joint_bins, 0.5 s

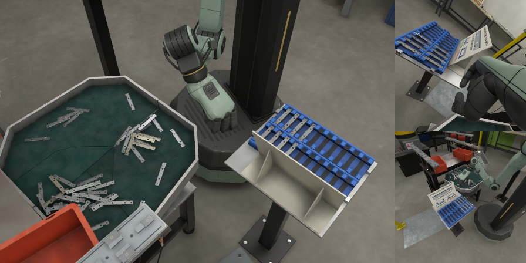R joints -46 10 126 34 -111 -39, 288 383 158, 0 1 -100, -25 97 1, 6, tips 23 39 128, 24 74 131, 7 53 89, -13 48 80. Torso joints 452. Base. Camera 620 923 1010, -26 -52 -81, -89 45 -1

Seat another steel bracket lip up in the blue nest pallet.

162 147 82 119 156 122 13 128 128 128 128 128 128 128 128 128 128 128 128 128 128 128 128
